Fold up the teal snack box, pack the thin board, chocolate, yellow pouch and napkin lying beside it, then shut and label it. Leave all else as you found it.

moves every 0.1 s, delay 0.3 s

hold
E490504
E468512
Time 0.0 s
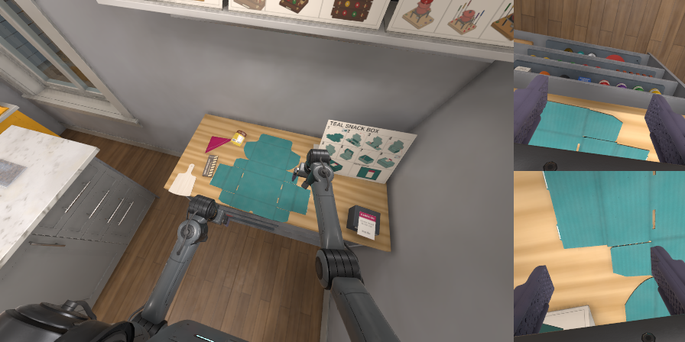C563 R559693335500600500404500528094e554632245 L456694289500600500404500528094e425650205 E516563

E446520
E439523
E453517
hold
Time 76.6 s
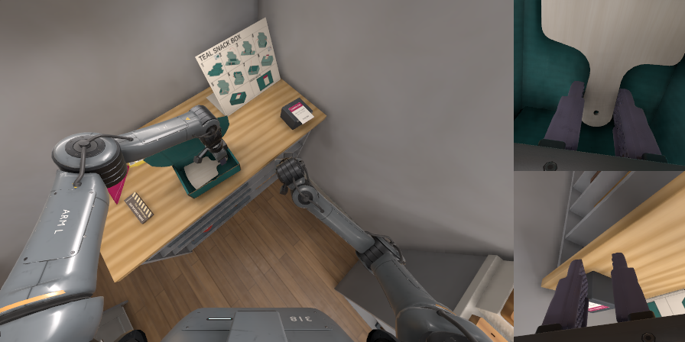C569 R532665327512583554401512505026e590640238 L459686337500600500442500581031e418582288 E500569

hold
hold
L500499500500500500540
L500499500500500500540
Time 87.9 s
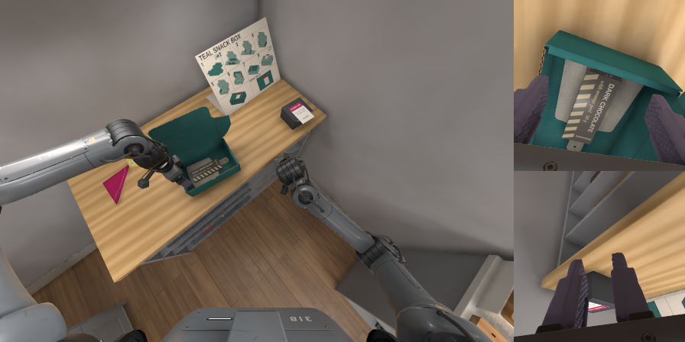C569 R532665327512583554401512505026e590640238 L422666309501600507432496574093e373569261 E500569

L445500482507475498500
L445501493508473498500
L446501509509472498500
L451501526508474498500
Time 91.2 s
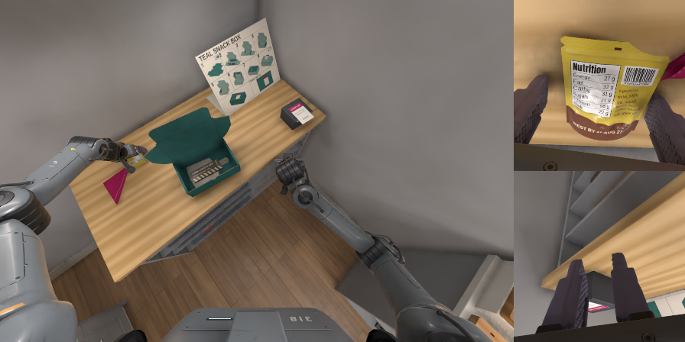C569 R532665327512583554401512505026e590640238 L351692348483591537409500459093e376587261 E500569

L500500500500500500490
L500500500500500500490
L500500500500500500490
L500500500500500500490
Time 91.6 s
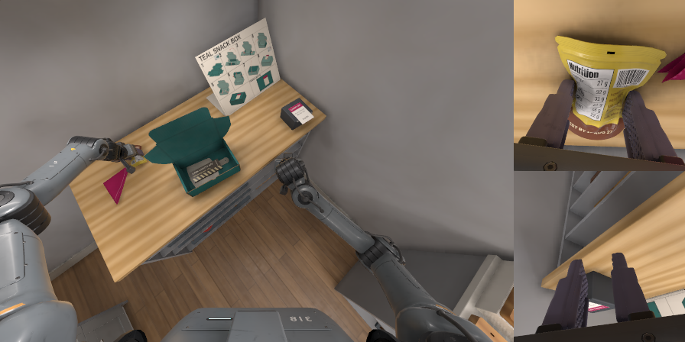C569 R532665327512583554401512505026e590640238 L351692348483591537409500459044e376587261 E500569

L500500500500500500490
L500500500500500500490
L500500500500500500494
hold
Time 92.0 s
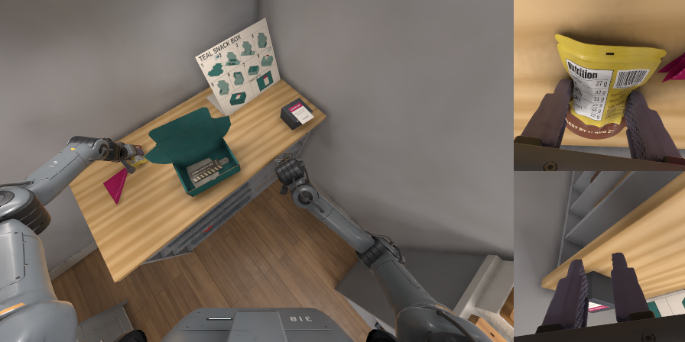C569 R532665327512583554401512505026e590640238 L351692348483591537409500459046e376587261 E500569

hold
hold
hold
L501498501
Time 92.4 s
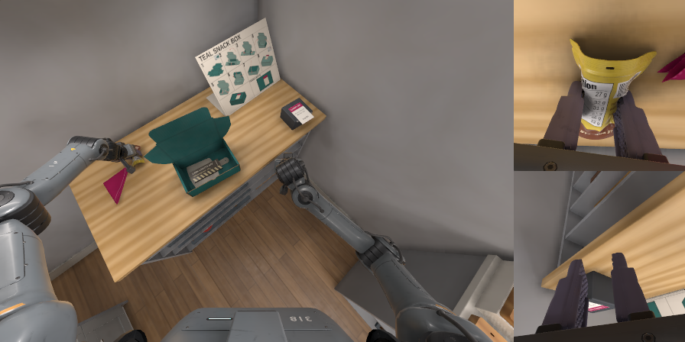C569 R532665327512583554401512505026e590640238 L351692348483591537409500459031e376587261 E500569

L502488505
L503476508
L501466505e490478495
L498460498e485473489
L499458492500501500500
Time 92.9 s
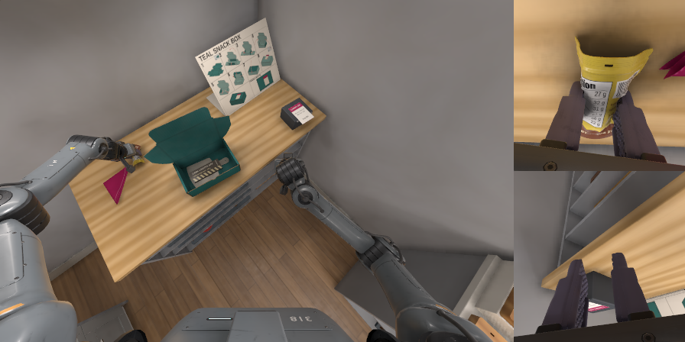C569 R532665326512583554401512505026e590640238 L351690349483591537409500459029e376586261 E500569

L503459487500503499500
L512470473500508500500
L520482459499512500500
L526493451499515500500
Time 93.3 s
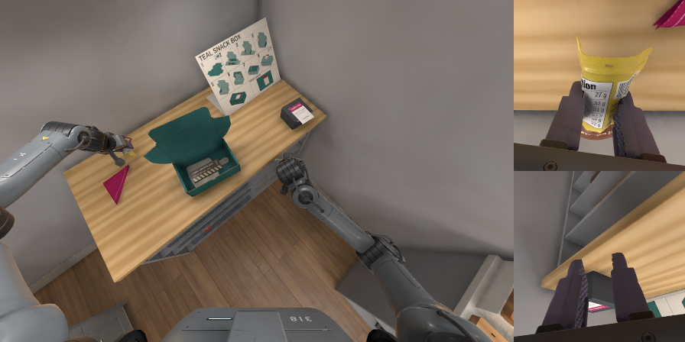C569 R532665327512583554401512505026e590640238 L351673349483591538408500460029e370575256 E500569

L529499449500517500500
L530502447500518499500
L530502447500518499500
L532502448500519500500
